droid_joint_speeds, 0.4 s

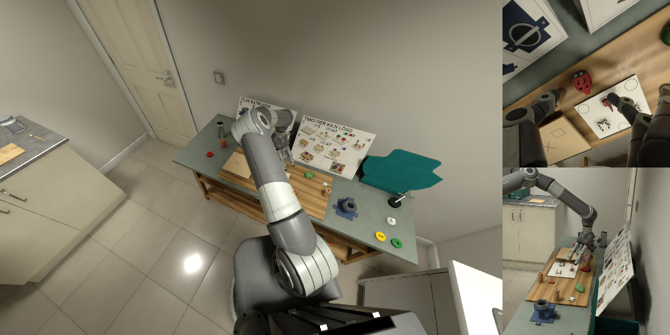R joints -17 66 -48 79 33 69 99, 692 -136 100, -2 -1 -100, -93 -35 2, 85, tips 0 -59 176, 30 123 158, 0 49 178, -30 124 158. Torso joints 846. Base. Camera 14 144 907, 60 -10 -80, -17 -99 0

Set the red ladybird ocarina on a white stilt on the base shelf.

[0.06, 0.01, 0.05, -0.09, -0.06, 0.02, -0.15, 0.48, 0.000, 0.010, 0.000, 0.000, 0.003, -0.004, 0.000, -0.001, 0.000, 0.000, 0.005, -0.002, 0.000, 0.000, 0.000, 0.000]
